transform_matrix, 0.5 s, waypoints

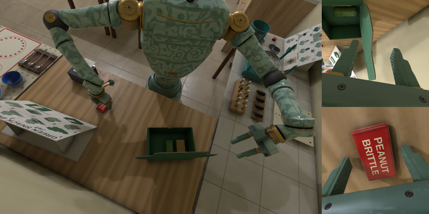R 343 -392 781, 0 0 -100, 49 87 0, 78. L 624 216 1019, 24 -66 -71, 96 3 29, 50. Base. Camera 746 -153 1587, -45 10 -89, -1 99 12
right matrix: -0.873 0.488 -0.002 0.343 0.488 0.873 -0.003 -0.392 0.001 -0.003 -1.000 0.781; gripper: 0.078
left matrix: 0.173 0.956 0.236 0.624 0.750 0.028 -0.661 0.216 -0.639 0.292 -0.712 1.019; gripper: 0.050
base: 0.000 0.000 0.000

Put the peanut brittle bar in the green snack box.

right matrix: -0.867 0.499 0.006 0.343 0.499 0.867 0.002 -0.392 -0.004 0.005 -1.000 0.776; gripper: 0.068
left matrix: 0.173 0.956 0.236 0.624 0.750 0.027 -0.661 0.216 -0.639 0.291 -0.712 1.019
